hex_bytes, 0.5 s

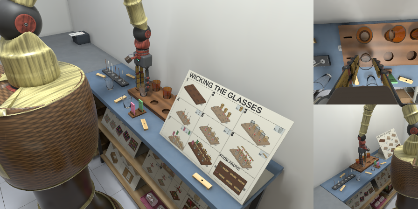R -66 592 1035, 0 100 0, 61 0 -79, 47. Camera 666, 0 57 82, 100 -1 0

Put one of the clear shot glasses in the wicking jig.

8008058327FE7F8800899
